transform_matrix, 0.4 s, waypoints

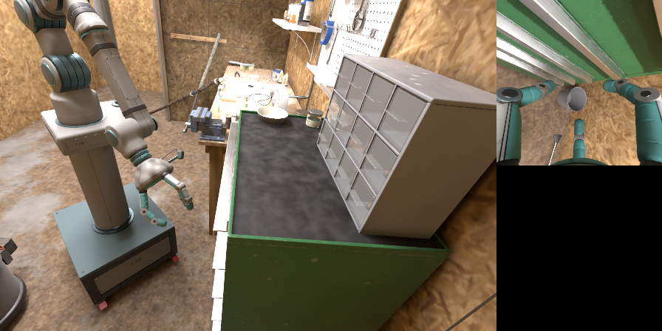R 603 81 144, 71 18 -68, 55 -75 37, 100, tips 0 -60 179, 52 30 179, -51 30 179. Camera 1098 -174 693, -55 62 -56, 70 71 10
matrix: 0.443 0.550 0.708 0.603 0.635 -0.750 0.185 0.081 0.633 0.368 -0.681 0.144; gripper: 0.100; thumb: 0.000 -0.060 0.179; index: 0.052 0.030 0.179; middle: -0.051 0.030 0.179

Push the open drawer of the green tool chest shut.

done
